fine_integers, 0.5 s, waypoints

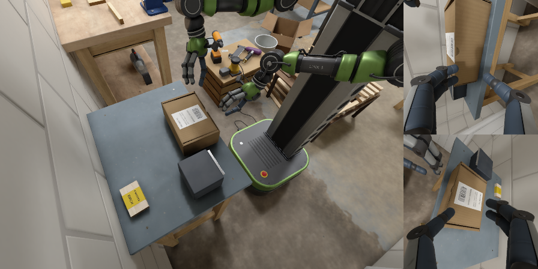R 514 -151 177, 41 62 -67, 72 24 66, 56, tips 0 -38 146, 12 35 147, -12 35 147. L 429 -52 74, 90 2 -44, -44 0 -90, 44, tips 0 31 145, 12 -30 147, -12 -30 147. Base. Camera 753 320 662, -26 -46 -85, -88 48 2
51400,-15106,17689,14415,24428,12568,5635,0,-3826,14568,1151,3538,14683,-1152,3499,14673,42944,-5201,7376,-15441,15242,-9403,4434,0,3124,14538,1151,-3027,14677,-1151,-3012,14658,0,0,0

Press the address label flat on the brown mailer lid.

49621,-17555,18889,13966,24200,11762,5554,0,-3755,14566,1151,3576,14687,-1152,3563,14677,42173,-4103,8776,-16027,15890,-8757,4425,0,3135,14533,1151,-3066,14669,-1151,-3030,14652,70,-17,0
